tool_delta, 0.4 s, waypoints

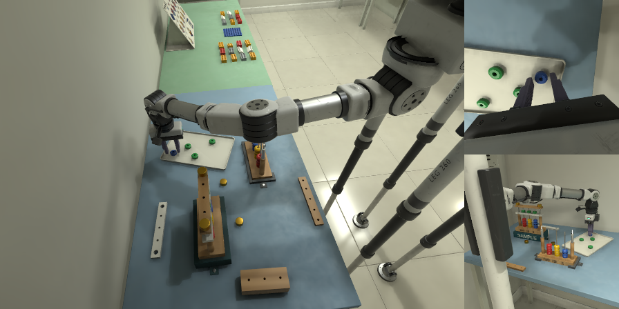R -255 693 651, 0 100 1, -99 0 -13, 34. Base. Camera 1521, -3 75 67, 100 4 0

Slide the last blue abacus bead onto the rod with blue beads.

R500500507500500500487 B500500500
